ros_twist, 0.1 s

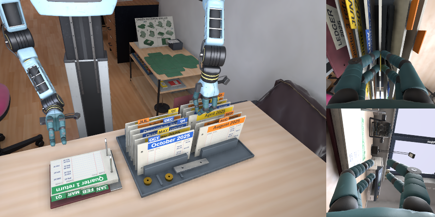R 444 -97 848, 98 18 0, -2 11 99, 26, tips 18 -21 131, 19 21 131, -19 21 131, -19 -21 131. L 452 430 910, 0 0 -100, 98 19 0, 0, tips 19 7 132, 19 -8 132, -19 -8 132, -19 7 132. Base. Camera 1111 73 1438, -77 23 -59, 25 97 6

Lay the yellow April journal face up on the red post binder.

right_twist: {linear: {x: 0.015, y: 0.038, z: 0.076}, angular: {x: 0.30, y: -0.07, z: 0.45}}
right_gripper: {position: 0.027}
right_thumb: {thumb_x: 0.000, thumb_y: 0.000, thumb_z: 0.000}
right_index: {index_x: 0.000, index_y: 0.000, index_z: 0.000}
right_middle: {middle_x: 0.000, middle_y: 0.000, middle_z: 0.000}
right_ring: {ring_x: 0.000, ring_y: 0.000, ring_z: 0.000}
left_twist: {linear: {x: -0.004, y: 0.000, z: 0.020}, angular: {x: 0.00, y: 0.00, z: 0.00}}
left_gripper: {position: 0.000}
left_thumb: {thumb_x: 0.000, thumb_y: -0.090, thumb_z: -0.063}
left_index: {index_x: 0.000, index_y: 0.116, index_z: -0.120}
left_middle: {middle_x: 0.000, middle_y: 0.113, middle_z: -0.123}
left_ring: {ring_x: 0.000, ring_y: -0.116, ring_z: -0.120}
cmd_vel: {linear: {x: 0.000, y: 0.000}, angular: {z: 0.00}}
